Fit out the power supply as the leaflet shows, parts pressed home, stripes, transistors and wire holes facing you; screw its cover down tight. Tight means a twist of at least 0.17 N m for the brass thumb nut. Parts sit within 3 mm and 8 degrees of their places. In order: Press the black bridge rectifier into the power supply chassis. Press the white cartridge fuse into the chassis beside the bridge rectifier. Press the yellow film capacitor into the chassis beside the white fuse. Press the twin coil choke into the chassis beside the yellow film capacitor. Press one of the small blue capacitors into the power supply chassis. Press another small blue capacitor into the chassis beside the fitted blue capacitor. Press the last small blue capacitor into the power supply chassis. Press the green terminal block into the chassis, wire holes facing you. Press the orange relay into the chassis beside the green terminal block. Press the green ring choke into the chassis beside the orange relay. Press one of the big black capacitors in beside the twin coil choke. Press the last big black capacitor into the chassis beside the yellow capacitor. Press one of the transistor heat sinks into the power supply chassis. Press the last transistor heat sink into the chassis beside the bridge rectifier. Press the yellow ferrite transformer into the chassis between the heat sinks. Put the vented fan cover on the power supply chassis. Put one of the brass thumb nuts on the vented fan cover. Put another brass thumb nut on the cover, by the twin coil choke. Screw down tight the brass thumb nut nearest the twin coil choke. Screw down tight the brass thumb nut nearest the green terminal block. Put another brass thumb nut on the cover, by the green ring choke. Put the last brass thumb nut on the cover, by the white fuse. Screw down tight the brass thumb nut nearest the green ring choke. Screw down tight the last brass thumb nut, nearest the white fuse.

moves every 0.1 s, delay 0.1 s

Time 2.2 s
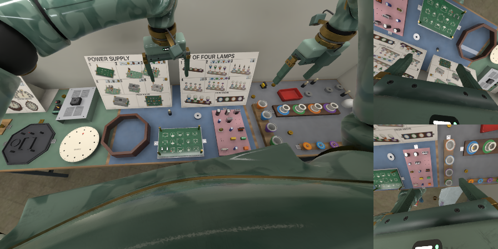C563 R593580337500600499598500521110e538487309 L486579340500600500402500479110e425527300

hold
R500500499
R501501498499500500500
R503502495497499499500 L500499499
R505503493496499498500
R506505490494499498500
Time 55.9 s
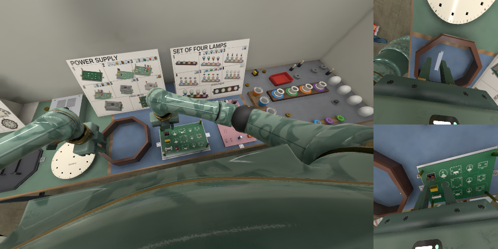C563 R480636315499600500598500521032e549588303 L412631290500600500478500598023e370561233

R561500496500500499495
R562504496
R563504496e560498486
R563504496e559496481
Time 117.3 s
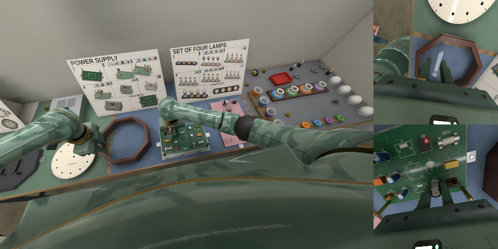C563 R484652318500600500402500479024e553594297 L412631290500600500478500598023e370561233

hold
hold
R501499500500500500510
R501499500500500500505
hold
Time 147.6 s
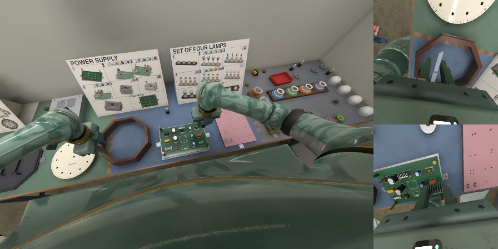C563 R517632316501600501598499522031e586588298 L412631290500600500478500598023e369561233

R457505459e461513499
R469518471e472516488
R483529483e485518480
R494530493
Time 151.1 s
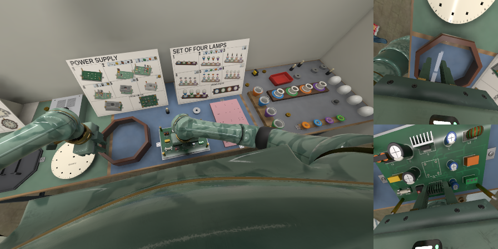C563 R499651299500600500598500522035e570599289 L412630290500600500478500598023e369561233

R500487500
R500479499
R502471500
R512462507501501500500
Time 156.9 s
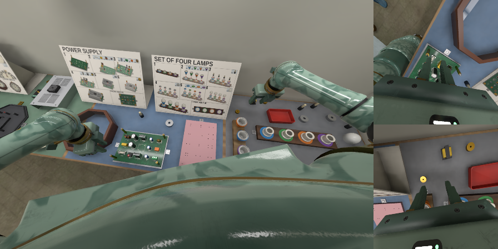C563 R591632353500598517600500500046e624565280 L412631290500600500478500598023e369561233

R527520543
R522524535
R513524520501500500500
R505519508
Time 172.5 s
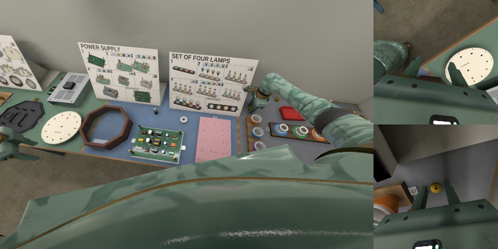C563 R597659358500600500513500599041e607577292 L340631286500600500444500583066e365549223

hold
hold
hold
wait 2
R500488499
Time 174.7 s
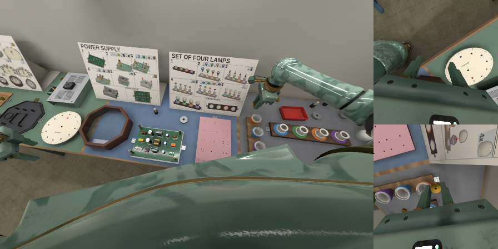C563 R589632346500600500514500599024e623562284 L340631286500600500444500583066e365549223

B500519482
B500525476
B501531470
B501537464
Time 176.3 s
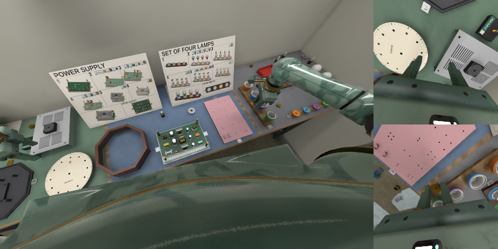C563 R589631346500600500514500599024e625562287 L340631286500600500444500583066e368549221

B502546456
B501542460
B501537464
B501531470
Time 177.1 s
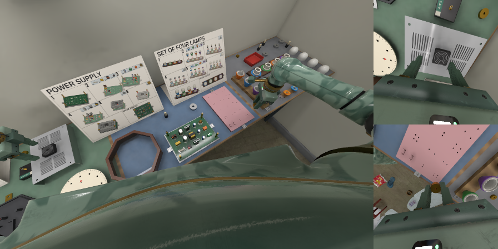C563 R589631346500600500514500599024e624562285 L340631286500600500444500583066e366549223

hold
hold
hold
hold
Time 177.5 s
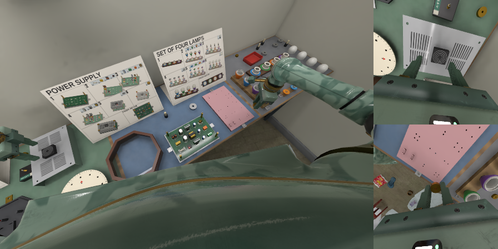C563 R589632346500600500514500599024e623562284 L340631286500600500444500583066e365549223

hold
hold
L499506504
L498513507
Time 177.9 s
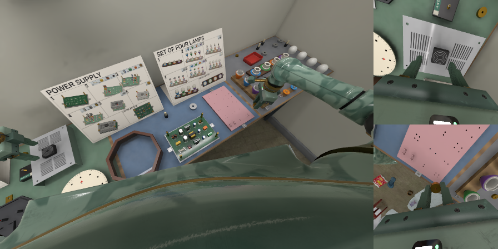C563 R589631346500600500514500599024e623562284 L340631286500600500444500583066e365549223

L498515509
L498513508
L499507505
hold
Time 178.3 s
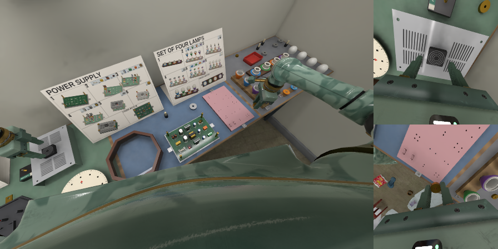C563 R589631346500600500514500599024e623562284 L339637289500600500444500583066e367554228

hold
L500500499
L500501499
L500505499
L500509500
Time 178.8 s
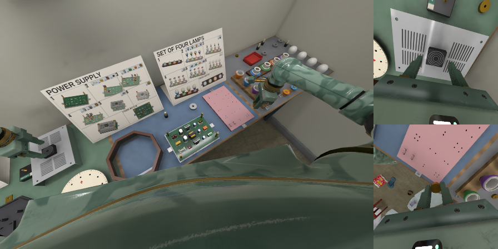C563 R589631346500600500514500599024e623562284 L339637289500600500444500583066e367555228

L500515500
L500518500
L500516500
L499510500
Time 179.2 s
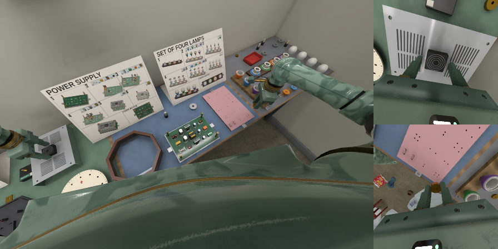C563 R589631346500600500514500599024e623562284 L339644290500600500444500583066e368558230

L500505499
hold
hold
hold
L500500500500501500472
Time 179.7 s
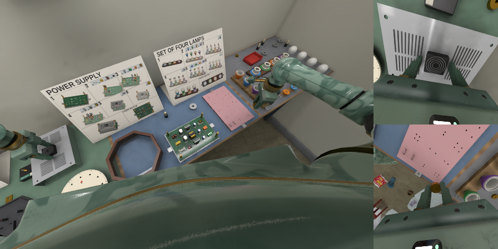C563 R589631346500600500514500599024e623562284 L339646289500600500444500583066e369560231

hold
hold
hold
L500493499
L500482499
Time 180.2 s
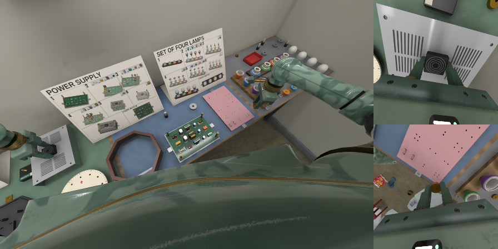C563 R589631346500600500514500599024e623562284 L339646289500600500445500584049e369560231

L500465500
L500448500
L505446491
L515458475
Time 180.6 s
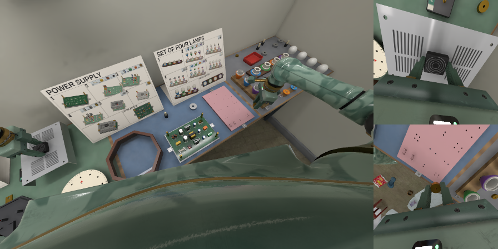C563 R589631346500600500514500599024e623562284 L339633289500600500445500584049e366553227

L525475459
L532489448
L536497444
L538499444
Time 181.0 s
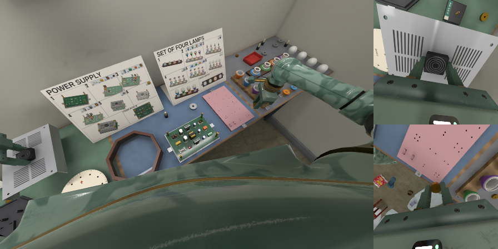C563 R589631346500600500514500599024e623562284 L347621275499600501445499584049e364533212

L544499460499494499500e508466482
L554500485499485499500
L561501508500479500500
L563502520500477500500
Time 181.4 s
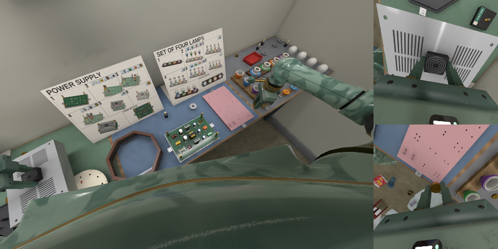C563 R589631346500600500514500599024e623562284 L366621260499600500437500578049e367519205

L562501524500477499500
L562501525500476499500
L561501525500476499500
L561501526500477500500
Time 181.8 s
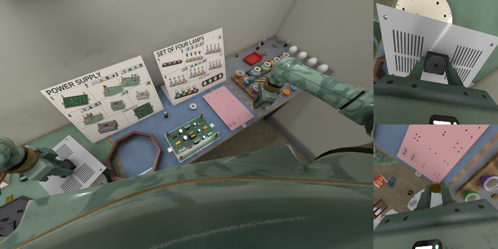C563 R589631346500600500514500599024e623562284 L391622269499600500415500553049e364532211

L561501526500477500500e508560540
L561500525501477500500e515556546
L561500525501476500500
L561501524500476499500
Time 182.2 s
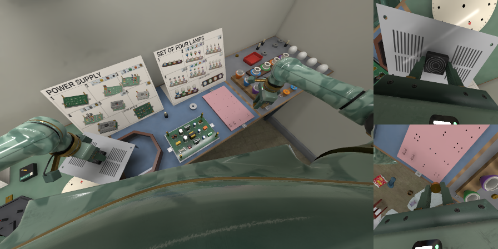C563 R589631346500600500514500599024e623562284 L417622280499600500402499521049e368557227

L561501525500477499500
L561500525501477500500
L561500525501477500500
L561500525501476499500
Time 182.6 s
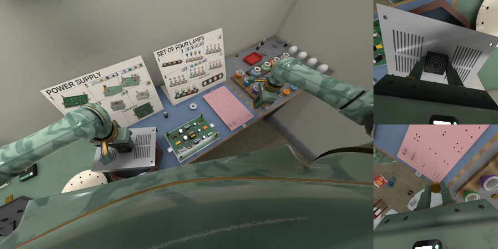C563 R589631346500600500514500599024e623562284 L442623290499600500401499487049e381573251

L557500523500478499500e546510546
L551499520500480499500e544507537
L541499516501484499500
L529499511501489499500
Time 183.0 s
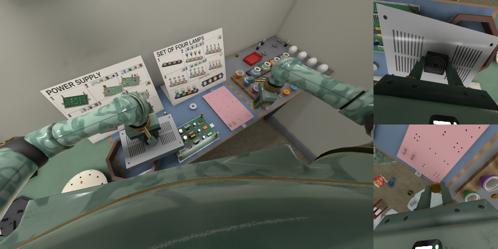C563 R589631346500600500514500599024e623562284 L465623300500600499410499457049e399578271

L516499506501493499500
L506500502
hold
hold
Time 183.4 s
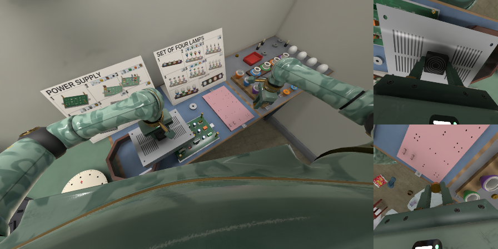C563 R589632346500600500514500599024e623562284 L473623303500600501415500447049e406578276

hold
B497499500
B487495499
L500498499500499501500 B476490499
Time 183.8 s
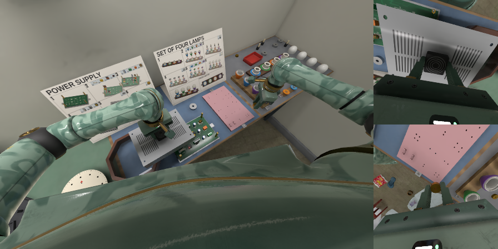C563 R589632346500600500514500599024e623562284 L474624303501600500415501447049e406578276

B469488499
B469488498
B477491498
B490496500
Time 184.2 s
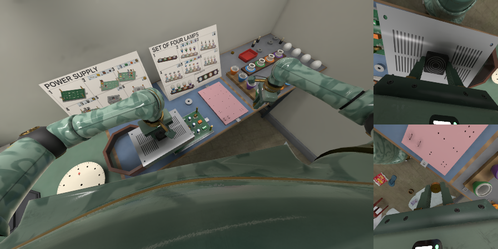C563 R589631346500600500514500599024e622562285 L473623303499600501416500446049e406578277

L498501503
hold
hold
hold
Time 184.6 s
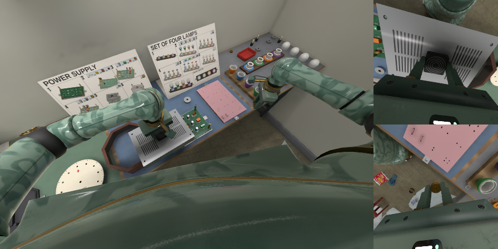C563 R589632346500600499514501599024e623562283 L473624303500600500416500446049e407578276

hold
hold
hold
hold
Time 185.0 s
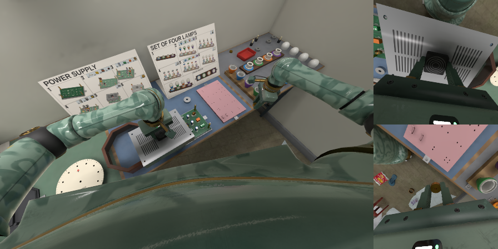C563 R589632346500600500514500599024e623562284 L473624303500600500416500446049e407578277

L501499500
L505499505
L511499511
L520499519
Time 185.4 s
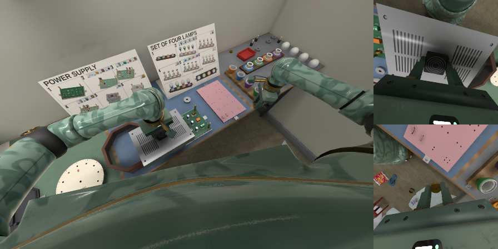C563 R589631346500600500514500599024e623562284 L474624304500600500416500446049e407578277

L527499526500501499500
L530502530
L529508529e537506509
L521518520
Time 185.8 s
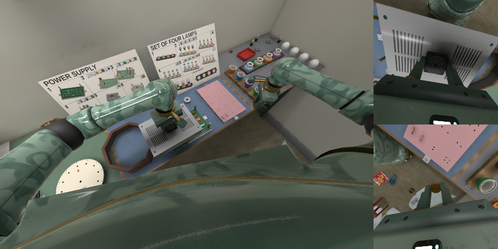C563 R589632346500600500514500599024e623562284 L484624314500600499415500447049e419577283

L511526510
L504525503
L500517500
L500508499
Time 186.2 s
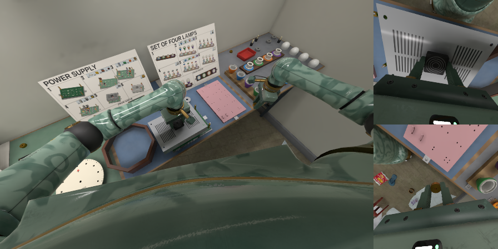C563 R589631346500600500514500599024e623562284 L490633320500600500415500447049e428582282

hold
hold
hold
hold
L504499503
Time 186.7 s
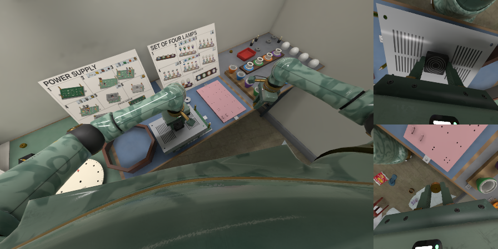C563 R589631346500600500514500599024e623562284 L490636320501600500415500447049e428583281

L509499506
L515498509
L518498511
L518499511
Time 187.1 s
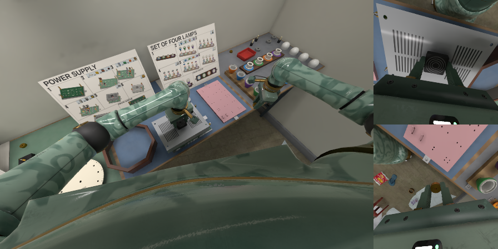C563 R589631346500600500514500599024e623562284 L494636323500600500415500447049e432582283

L514501508
L508504504
L502506502
L500507500
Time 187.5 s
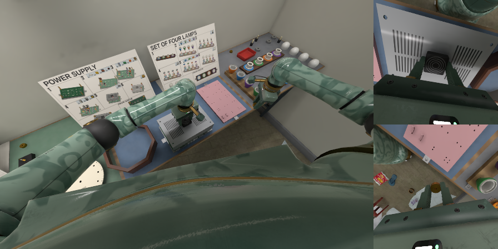C563 R589632346500600500514500599024e623562284 L499637326500600500415500447049e439581285

L500507499
L499507499
L500505499
L500503500
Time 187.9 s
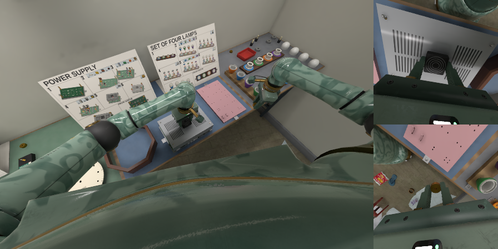C563 R589632346500600500514500599024e623562284 L499640326501600500415501447050e440582284

hold
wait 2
L500499500
hold
hold
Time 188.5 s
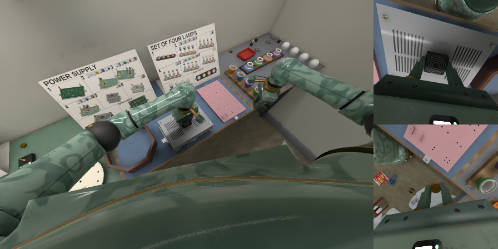C563 R589632346500600500514500599024e623562284 L499640326501600500415501447049e440582284

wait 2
L500500500500500500510
L499501499
hold
L499501499
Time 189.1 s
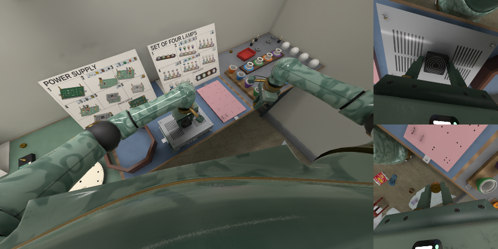C563 R589631346500600500514500599024e623562284 L499640326501600500415501447059e440582284

hold
hold
R499499499500498500500 L500496500
R493499495500491500500 L500487500
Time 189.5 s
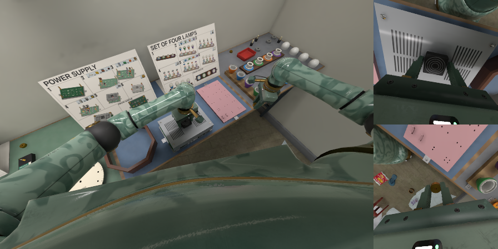C563 R589631346500600500513500599024e623562284 L499641326501600500415501447059e440583283

R486499491500482500500 L496478499
R476500485500470500500 L481474495501497501500
R469500480500460500500 L463477492501493501500
R464499476500454500500 L448486489501491501500
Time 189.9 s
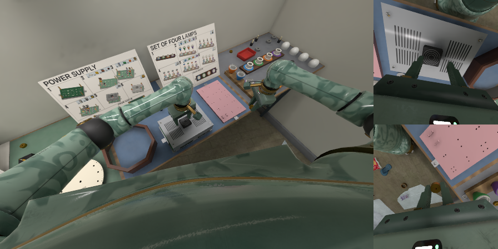C563 R582632342500600500481500598024e623563284 L494632325500600501417501445059e435581285

R462499475500451500500 L439495486501489501481
R461500475500450500500 L435500485501489502500
R461500475500449500500 L434501485501488502500e447499473
R462500476500450500500 L436501485501488502500e451497470
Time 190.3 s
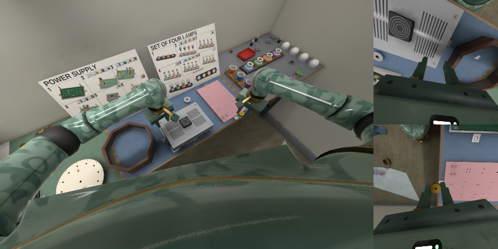C563 R566631331500600500422500562024e621566284 L470630320498600504426501433040e413580279

R462500476500450500500 L435501485501488503500e452494467
R462500476500450500500 L435501485501489503500e455490466
R462500476500450500500 L434500485501489502500e458488463
R462499475500450500500 L434500485501488502500e461486461
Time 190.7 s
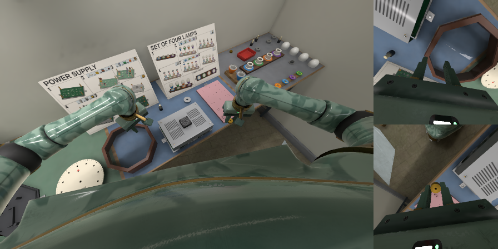C563 R551632321500600500400500494024e615573287 L443630314495600505438501422040e393578265

R462499475500450500500 L435500484501488503500
R463500476500451501500 L437500485501489503500
R462500476499451501500e472519509 L436500486501489503500
R462500475499451500500e469519509 L436500485500489502500
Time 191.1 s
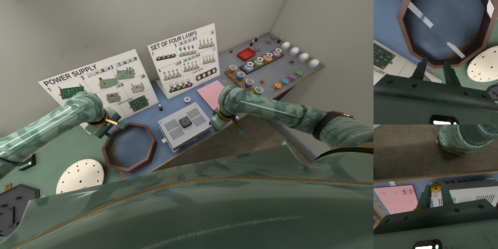C563 R535632311500600500429500429024e606580291 L416630308490599506451501413040e378571249

R463499476500452500500e468516510 L436500485501489502500
R467499479500457500500e470513508 L436500485501489503500
R473500482500464500500 L438500486501489503500
R480500487500474501500 L445499487501490502500
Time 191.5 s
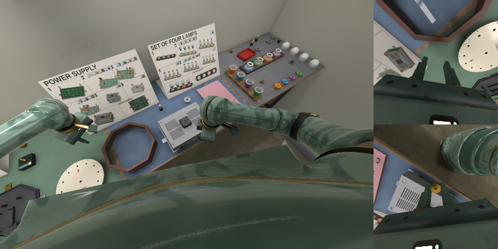C563 R520631302500600500488500401024e593587295 L390630302486599505466500406040e370562235

R487500491500483501500 L454499489500491502500
R494499496500491500500 L466499492500494502500
L478499495500496501500
L490499497
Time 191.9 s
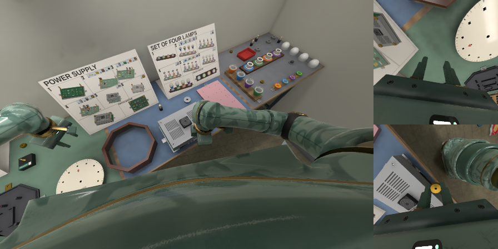C563 R516631299500600500510500400024e587589296 L372630297484599504476500403040e367555228

hold
hold
L500500500
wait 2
B500505500
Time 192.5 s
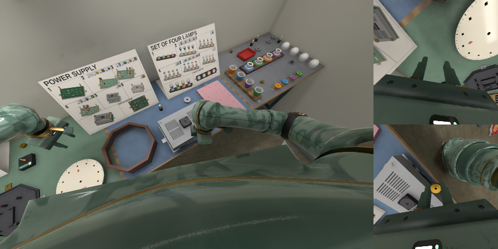C563 R516631299500600500510500400024e587589296 L370630297483599504478500403040e367554227

B501513500
B501522500
B501531500
B502538499
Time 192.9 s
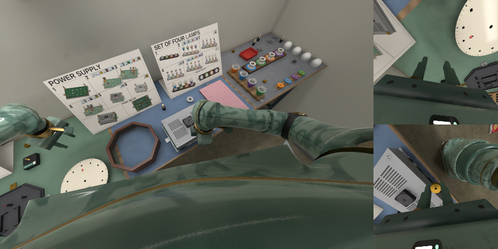C563 R515632299500600500509500400024e588589296 L370630297483599504478500403040e368554227

B502543499
B502548500
B503551500
B503554499
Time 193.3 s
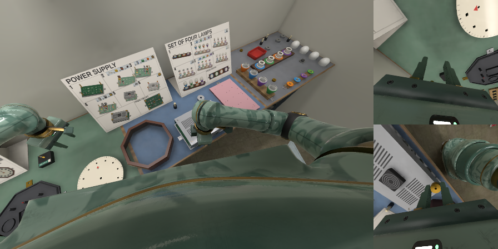C563 R515632299500600500509500400024e589589296 L370630297483599504478500403040e369554227

B503553499
B502550500
B502547500
B502542499
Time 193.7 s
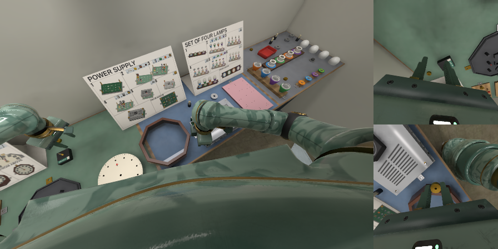C563 R516632299500600500509500400024e589589296 L370630297483599504477500403040e369554227

B502535500
B501528500
B501520500
B501510500
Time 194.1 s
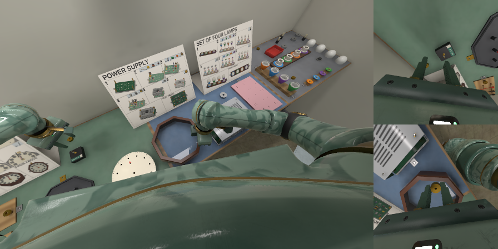C563 R516631299500600500509500400024e588589296 L371631297484599504477500403040e368554227

hold
hold
hold
hold
